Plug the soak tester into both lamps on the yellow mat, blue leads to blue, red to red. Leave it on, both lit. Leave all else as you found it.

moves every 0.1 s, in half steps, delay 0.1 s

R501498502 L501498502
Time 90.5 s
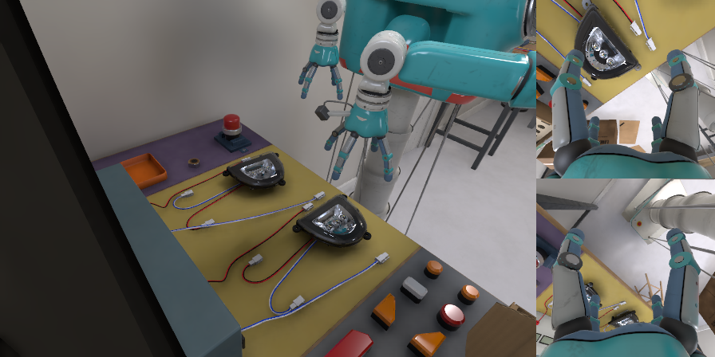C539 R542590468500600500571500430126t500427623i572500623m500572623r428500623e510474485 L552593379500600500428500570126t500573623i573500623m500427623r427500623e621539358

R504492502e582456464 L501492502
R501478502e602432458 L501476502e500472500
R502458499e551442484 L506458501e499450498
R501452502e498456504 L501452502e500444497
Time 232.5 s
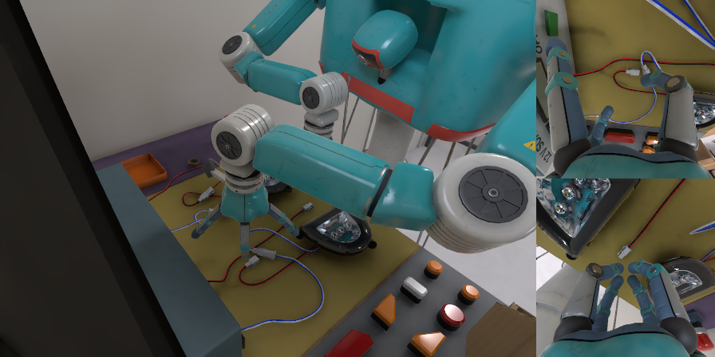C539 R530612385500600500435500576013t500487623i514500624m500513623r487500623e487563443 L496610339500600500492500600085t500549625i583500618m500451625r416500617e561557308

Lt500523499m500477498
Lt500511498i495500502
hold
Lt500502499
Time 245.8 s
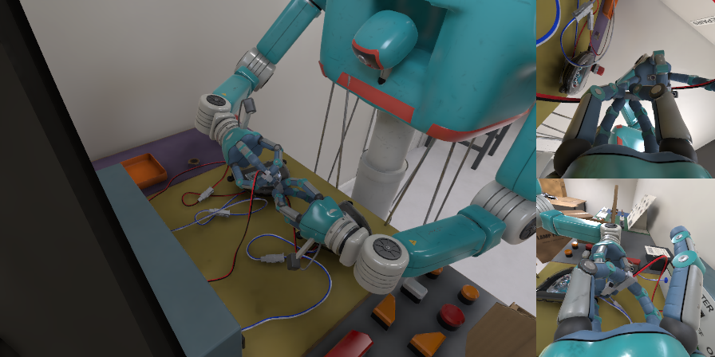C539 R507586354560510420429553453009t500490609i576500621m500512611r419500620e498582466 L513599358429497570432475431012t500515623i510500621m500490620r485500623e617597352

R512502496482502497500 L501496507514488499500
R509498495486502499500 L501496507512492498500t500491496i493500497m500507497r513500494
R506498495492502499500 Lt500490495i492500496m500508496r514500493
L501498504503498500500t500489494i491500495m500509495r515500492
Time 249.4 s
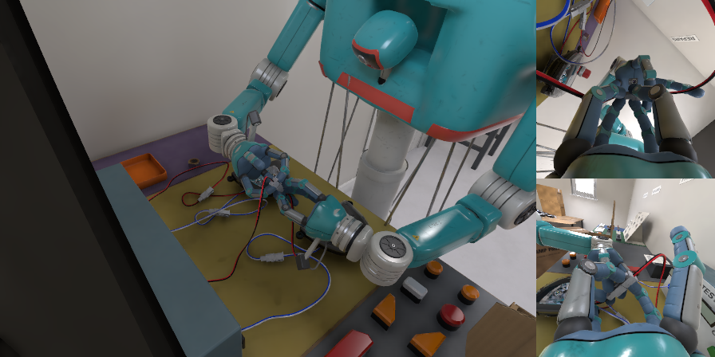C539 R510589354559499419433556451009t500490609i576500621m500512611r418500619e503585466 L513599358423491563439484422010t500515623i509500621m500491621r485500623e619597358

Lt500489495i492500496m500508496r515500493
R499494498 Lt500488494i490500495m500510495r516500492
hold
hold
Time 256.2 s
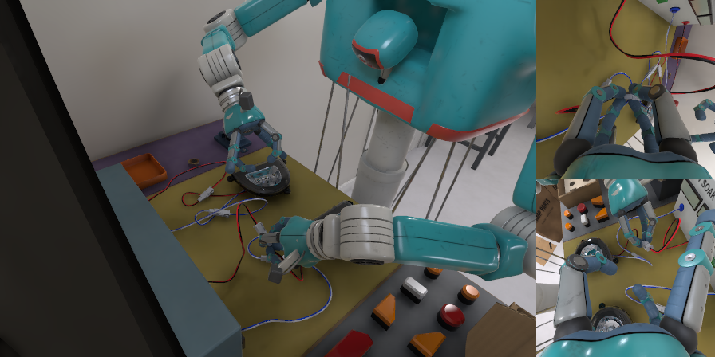C539 R504589366540571443426562525034t500477611i596500609m500523611r404500608e473554469 L508616337448575540415449486011t500515624i509500621m500491621r485500623e606590323

R512494506538526500500 L490526478452514472500e443480474
R512494506538526500500 L489528480454514473500
R508496506534524501500 L490530482461512478500
R508496506530520502500 L493532485468510482500
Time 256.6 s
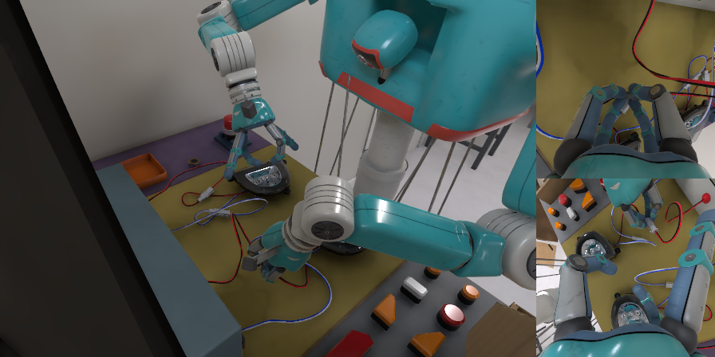C539 R505589368531585458433551554034t500477611i596500609m500523611r404500608e471548461 L506624331467593516407466510011t500515624i509500621m500491621r485500623e594585318

R507496505525516503500 L497530490481506490500
R505496503520512502500 L499526493
R503496503514510501500 L500518497
R501496502508506501500 L500512500
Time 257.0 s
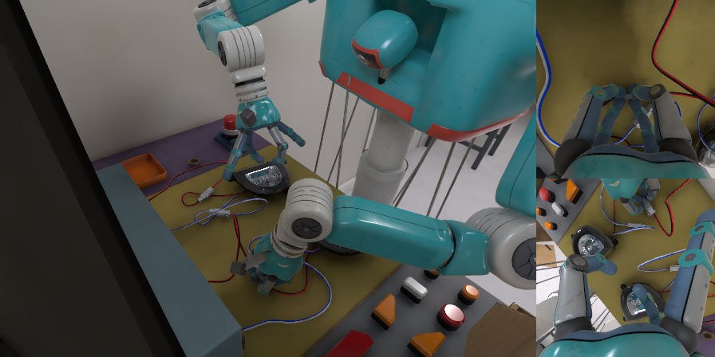C539 R506589369525592469439540568034t500477611i596500609m500523611r404500608e471545455 L505630329472596509405471515011t500515624i509500621m500491621r485500623e592584318

R501498502
hold
hold
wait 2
Lt500496497i500500499m500500499r506500497
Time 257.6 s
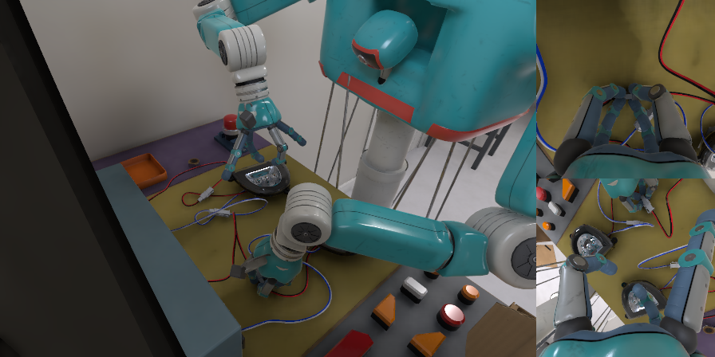C539 R506589369525592470439539569034t500477611i596500609m500523611r404500608e471544454 L505631329472596509405471515011t500515624i509500621m500491621r485500623e592584318

Lt500505499i510500501m500490501r496500499
Lt500510499i516500502m500484502r490500500
Lt500510500i517500502m500484502r490500500
Lt500507500i511500501m500490501r492500500
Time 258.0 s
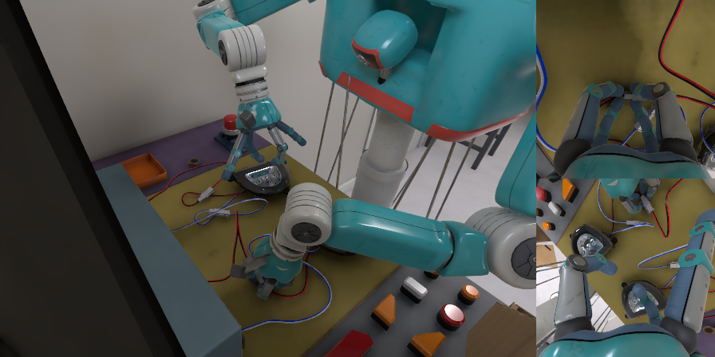C539 R506589369525592470439539569034t500477611i596500609m500523611r404500608e471544454 L505631329472596509405471515027t500522623i519500622m500481622r479500623e592584318

Lt500503500i505500500r496500500
Li501500500r499500500
hold
hold
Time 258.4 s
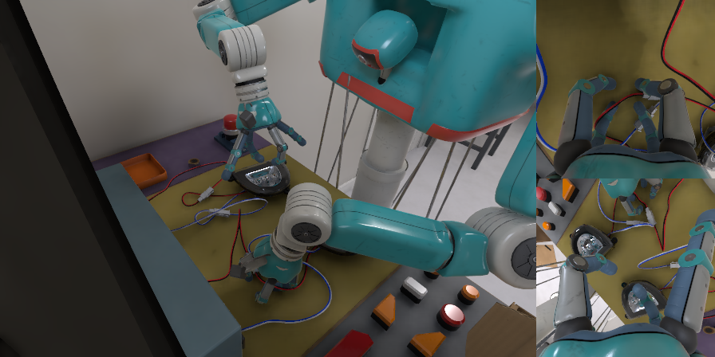C539 R506589369525592470439539569034t500477611i596500609m500523611r404500608e471544454 L505631329472596509405471515038t500526623i526500623m500475623r474500623e592584318

hold
hold
L503492500t500505500i505500500m500494500r494500500
L504472502t500511500i511500500m500489500r489500500
L511446504
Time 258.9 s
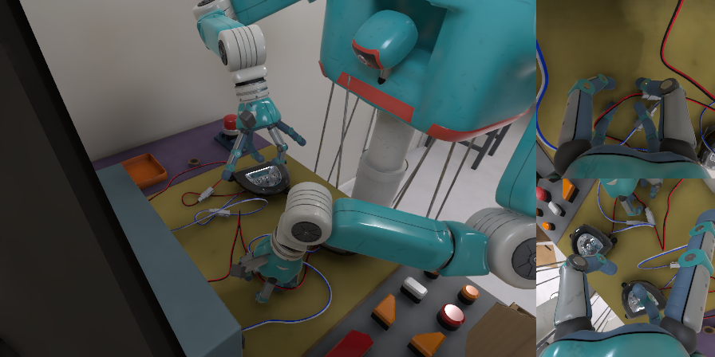C539 R506589369525592470439539569034t500477611i596500609m500523611r404500608e471544454 L505628329472596509405471515047t500531623i530500623m500470623r470500623e592584318

R500498500503500500500 L530420509500498503500t500506500m500491500e520500489
R495506497506500501500 L551406515503498507500m500494500e538506490
R480530485515496506500 L566406521509500514500e555508491
R461556475524494514500 L570412520513500516500m500499500e562504488
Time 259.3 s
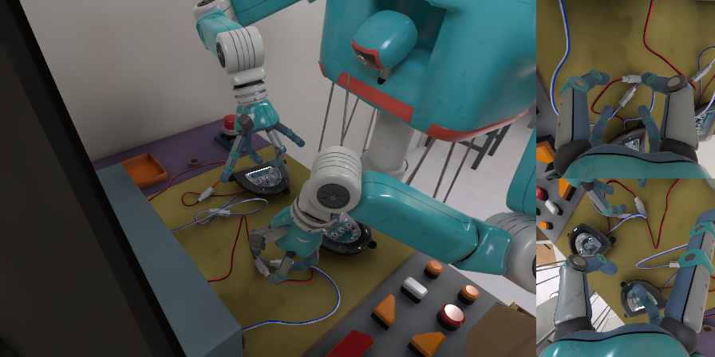C539 R503592368524594475438534571034t500477611i596500609m500523611r404500608e472544451 L515610332466594511407465513062t500537623i537500623m500462623r463500623e600585315

R448572465532498520500 L562420516514502511500m500501500e552488468
R443580461531502526500 L554428513515504506500m500502500e539484466
R449574466523502525500 L544446510515504506500e533492483
R461564475515502521500 L537462511513500507500
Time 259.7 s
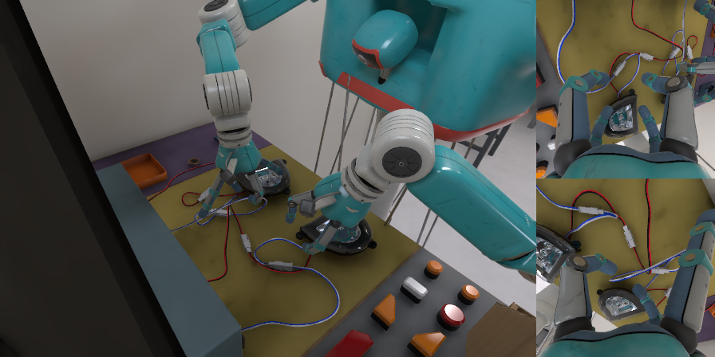C539 R492609360508600496434508575034t500477611i596500609m500523611r404500608e480543434 L526595335460589522410457511061t500537623i537500623m500463623r463500623e609583310

R476546483508502516500 L526476510509498505500
R487530490503502510500 L515484506505500503500
R495516497501500504500
L500496500
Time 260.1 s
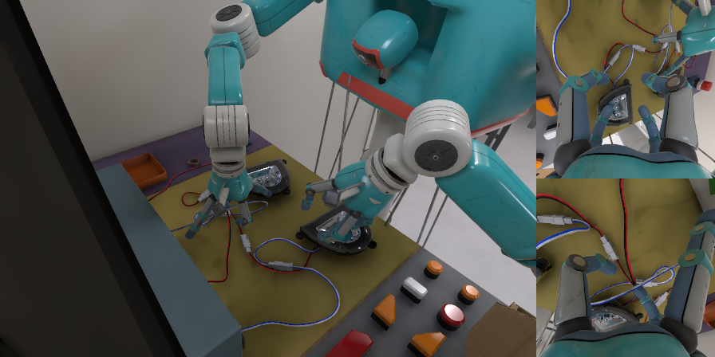C539 R488617357500600500435500576034t500477611i596500609m500523611r404500608e485545428 L530592337457587525411454508060t500537623i537500623m500463623r463500623e613583311

R501498502
hold
R500500500 L503498500
R497512497
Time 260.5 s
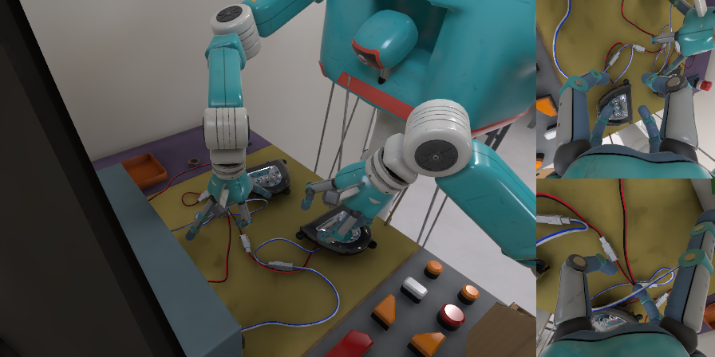C539 R487617357500600500435500576034t500477611i596500609m500523611r404500608e485545428 L530592337458587525411454508060t500537623i537500623m500463623r463500623e613583311

R492524494
R487530490
R486530489498500501500
R484518487
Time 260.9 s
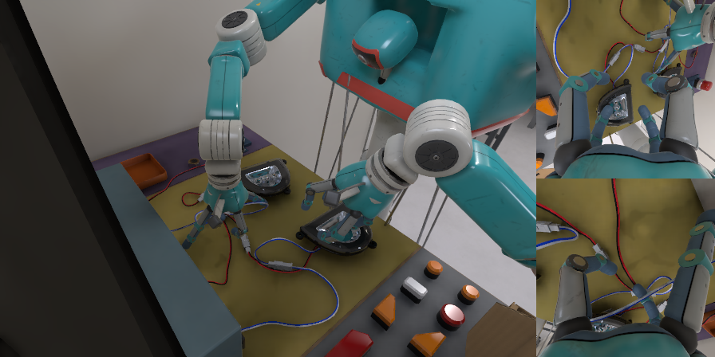C539 R485623355500600500435500576034t500477611i596500609m500523611r404500608e490548424 L530592337458587525411454508060t500537623i537500623m500463623r463500623e613583311

R487504487
R490496490
R492496494i501500499
R493498495i503500497
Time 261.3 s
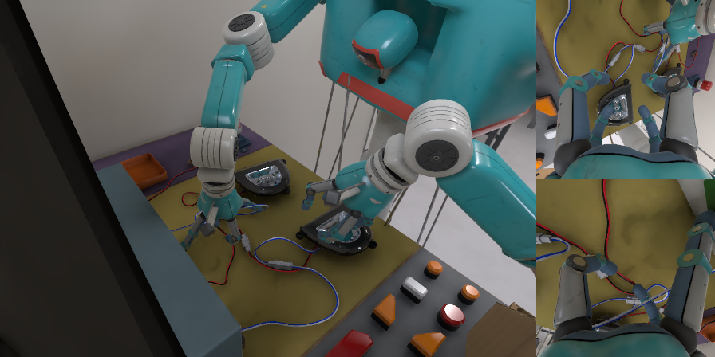C539 R482624353500600500435500576034t500477611i594500611m500523611r404500608e493547421 L530592337457587525411454508060t500537623i537500623m500463623r463500623e613583311

Ri504500496
Ri505500495
Ri503500498
Ri503500497
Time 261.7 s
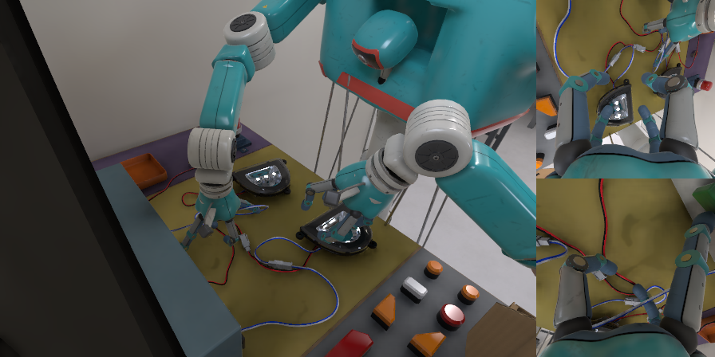C539 R482624353500600499435500576033t500477611i594500611m500523611r404500608e493547421 L530592337458587525411454508060t500537623i537500623m500463623r463500623e613583311

R504492502
R514476511i504500496
R529454523
R543430537500500497500i501500499m500500501
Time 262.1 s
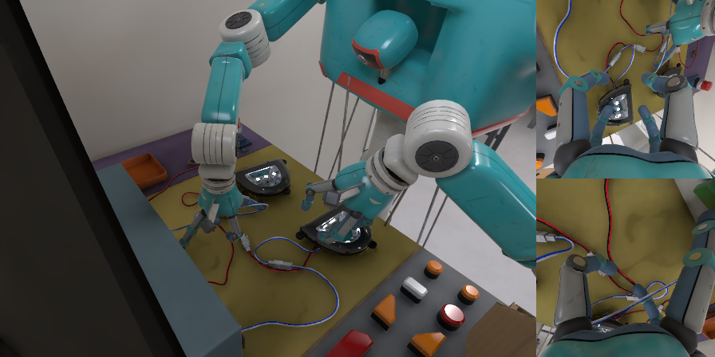C539 R485619355500600500435500576033t500477611i597500607m500523611r404500608e488546425 L530592336458587526411454508060t500537623i537500623m500463623r463500623e613583311

R555414548498500494500i499500501e441478558
R557404554495500484500m500499500e445484568
R555406555489502473500m500500499e449490577
R550414552480502475500
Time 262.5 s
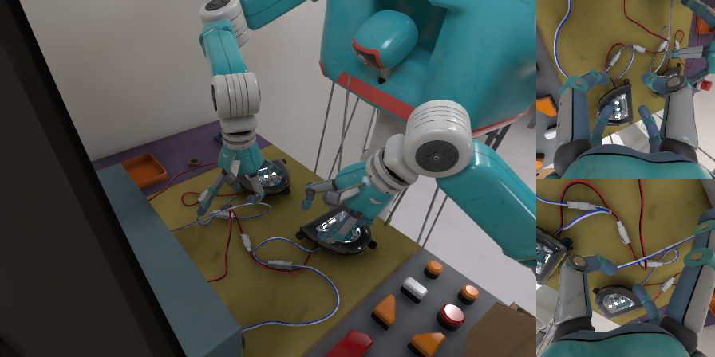C539 R497600366510599495436511576033t500477611i597500608m500523611r404500608e476542440 L530592337458587526411454508060t500537623i537500623m500463623r463500623e613583311

R542428546473502483500
R532446533477502490500
R523464522485500494500
R513480510492498496500
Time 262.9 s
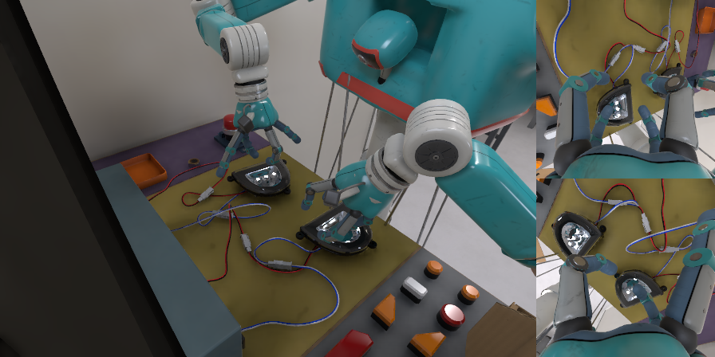C539 R504588374518596479438528573034t500477611i596500608m500523611r404500608e470541453 L530592337458587525411454508060t500537623i537500623m500463623r463500623e613583311

hold
hold
hold
hold
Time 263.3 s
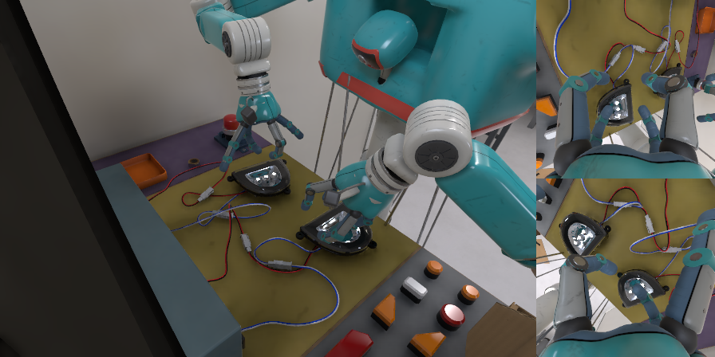C539 R504588374519596478438530572034t500477611i596500608m500523611r404500608e470541454 L530592337458587525411454508060t500537623i537500623m500463623r463500623e613583311

hold
hold
hold
hold
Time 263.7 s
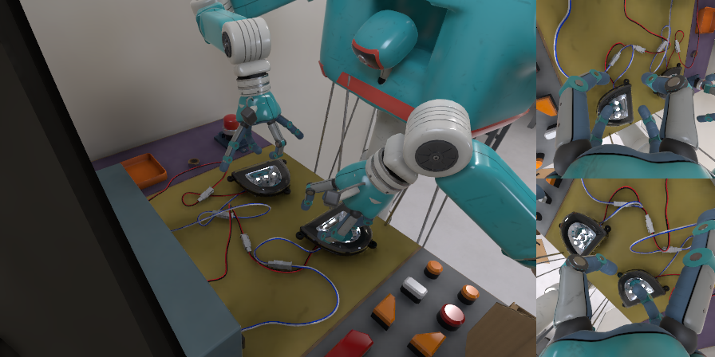C539 R504588374519596478438529572034t500477611i596500608m500523611r404500608e470541454 L530592337458587525411454508060t500537623i537500623m500463623r463500623e613583311

hold
hold
hold
hold
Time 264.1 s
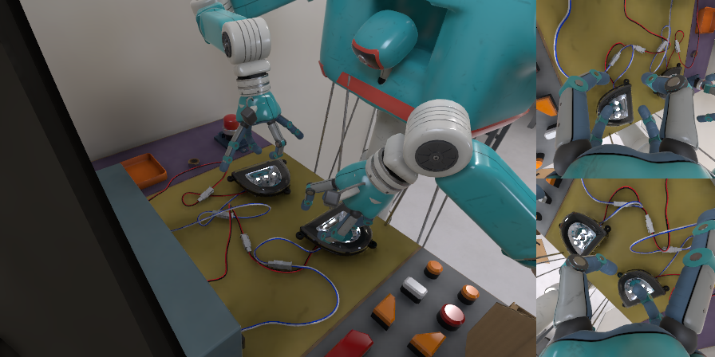C539 R504588374519596478438529572034t500477611i596500608m500523611r404500608e470541454 L530592337458587525411454508060t500537623i537500623m500463623r463500623e613583311

done
